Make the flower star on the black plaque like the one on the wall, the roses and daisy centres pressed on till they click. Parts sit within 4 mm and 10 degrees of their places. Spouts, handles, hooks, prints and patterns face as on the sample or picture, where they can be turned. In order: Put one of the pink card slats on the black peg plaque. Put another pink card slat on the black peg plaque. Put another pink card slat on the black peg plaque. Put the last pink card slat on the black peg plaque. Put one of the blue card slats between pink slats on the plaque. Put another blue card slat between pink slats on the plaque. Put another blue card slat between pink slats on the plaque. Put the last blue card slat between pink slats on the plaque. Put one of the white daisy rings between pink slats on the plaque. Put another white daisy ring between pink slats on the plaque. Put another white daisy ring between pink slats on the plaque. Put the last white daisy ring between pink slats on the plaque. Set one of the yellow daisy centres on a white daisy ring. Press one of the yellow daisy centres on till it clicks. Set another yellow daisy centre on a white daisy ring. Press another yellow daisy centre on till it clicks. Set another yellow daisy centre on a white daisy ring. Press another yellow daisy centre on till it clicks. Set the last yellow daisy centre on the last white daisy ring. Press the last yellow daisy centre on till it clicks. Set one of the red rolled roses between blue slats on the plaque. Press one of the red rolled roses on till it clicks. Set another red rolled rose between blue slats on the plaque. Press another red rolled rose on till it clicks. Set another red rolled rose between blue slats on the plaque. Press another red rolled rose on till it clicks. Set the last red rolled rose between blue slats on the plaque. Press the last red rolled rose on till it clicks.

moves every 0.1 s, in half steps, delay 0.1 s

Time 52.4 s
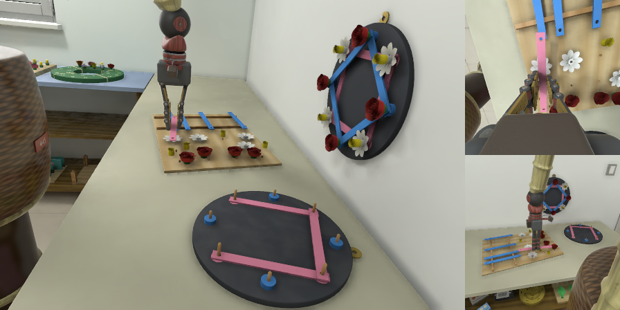C524 R461575457500600501599500515017e420412432

R549498395497510499500
R549498395499510498500
R549496395499510498500
R549496395497510499500
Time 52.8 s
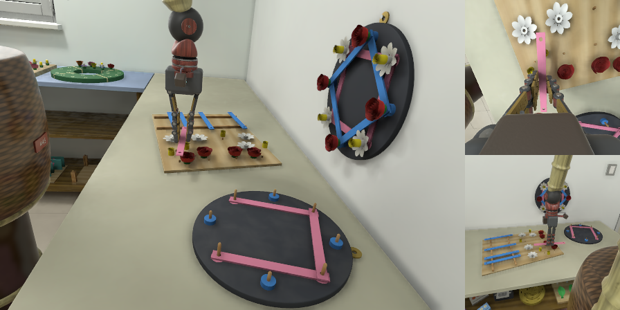C524 R472575435500600501600500507017e427412419

R549496395497510499500
R549498395497510499500
R549498395499510498500
R549498395499510498500
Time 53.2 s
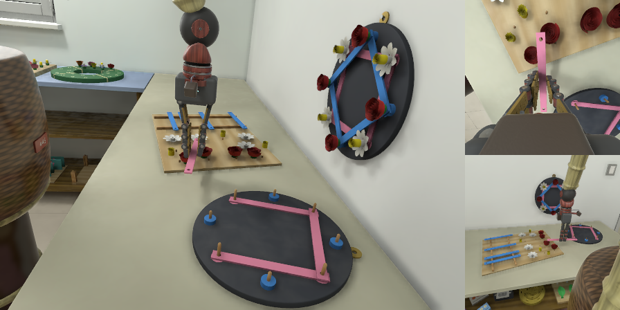C524 R483575413500600501600500500017e432414405

R549498395497510499500
R549498395497510499500
R549498395497510499500
R549498395499510498500
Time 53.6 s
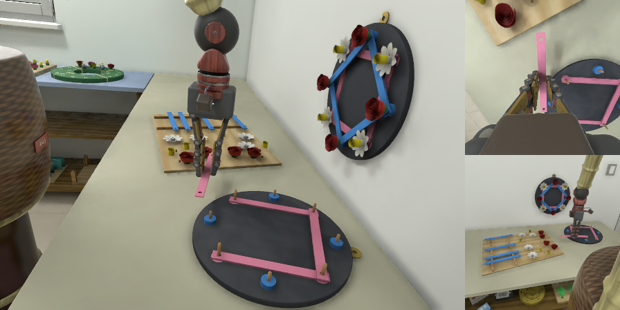C524 R493575391500600501600500492017e436418392

R548496398499510498500
R542500408497510499500
R536504422497508499500
R524506451
